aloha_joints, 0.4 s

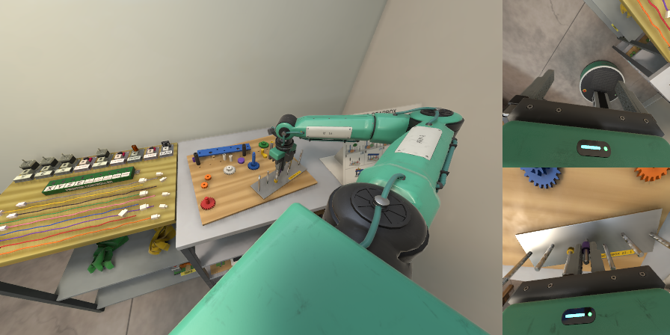R joints 84 96 -96 119 -95 79 30, 388 -525 65, 0 0 -100, -12 -99 0, 14. L joints 109 57 -94 109 103 -98 52, 534 299 267, 0 0 -100, 0 -100 0, 110. Torso joints 639. Base. Head -46 44. Camera 111 -60 584, 50 -51 -70, -72 -70 0
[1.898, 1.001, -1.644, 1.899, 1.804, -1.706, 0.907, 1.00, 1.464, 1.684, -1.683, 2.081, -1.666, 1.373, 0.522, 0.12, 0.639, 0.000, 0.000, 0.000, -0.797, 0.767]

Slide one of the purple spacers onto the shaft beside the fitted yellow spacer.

[1.898, 1.001, -1.644, 1.899, 1.804, -1.706, 0.908, 1.00, 1.426, 1.671, -1.711, 2.071, -1.696, 1.311, 0.532, 0.00, 0.639, 0.000, 0.000, 0.000, -0.797, 0.767]
